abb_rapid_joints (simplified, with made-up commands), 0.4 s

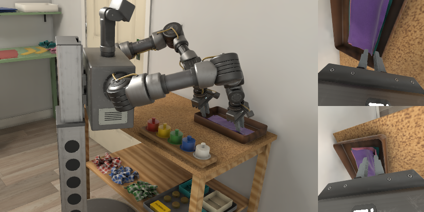R joints 114 26 -125 97 -46 1 -134, 642 -180 62, 38 18 -91, -82 -39 -42, 18. L joints 116 -11 -118 92 -72 4 126, 551 6 62, 38 19 -90, -82 -39 -43, 18. Torso joints 593. Base. Camera -165 -1379 687, 30 88 -36, 95 -30 6
T_ROB_R: MoveAbsJ [114.2,26.1,-124.7,96.9,-46.1,1.0,-133.7], v10, fine, tool0;
T_ROB_R: g_MoveTo 18.2;
T_ROB_L: MoveAbsJ [115.9,-11.2,-118.1,92.4,-71.7,4.2,126.1], v10, fine, tool0;
T_ROB_L: g_MoveTo 17.8;
Set_torso [593.4];
Set_base [0.0,0.0,0.0];

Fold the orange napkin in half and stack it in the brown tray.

T_ROB_R: MoveAbsJ [118.6,27.1,-123.1,102.1,-50.0,2.4,-128.1], v100, fine, tool0;
T_ROB_L: MoveAbsJ [121.0,-10.0,-116.7,96.5,-70.8,8.2,126.1], v100, fine, tool0;
Set_torso [594.6];
